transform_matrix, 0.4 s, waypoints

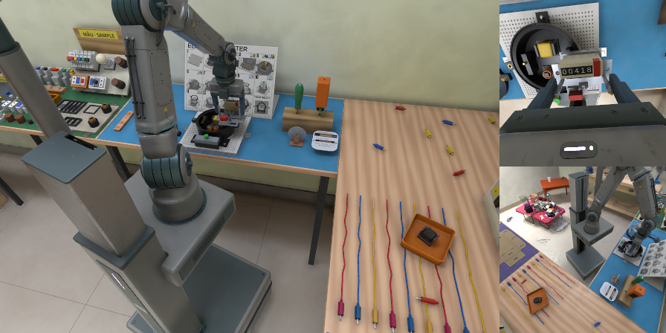R 451 57 132, 0 0 -100, 26 -96 0, 87. Base. Camera -325 -519 824, 58 38 -72, 50 -87 -6
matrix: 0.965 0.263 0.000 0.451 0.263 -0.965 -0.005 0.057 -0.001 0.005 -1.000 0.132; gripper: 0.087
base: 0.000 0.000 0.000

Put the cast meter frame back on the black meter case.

matrix: 0.966 0.258 0.000 0.447 0.258 -0.966 -0.004 0.131 0.000 0.003 -1.000 0.130; gripper: 0.081
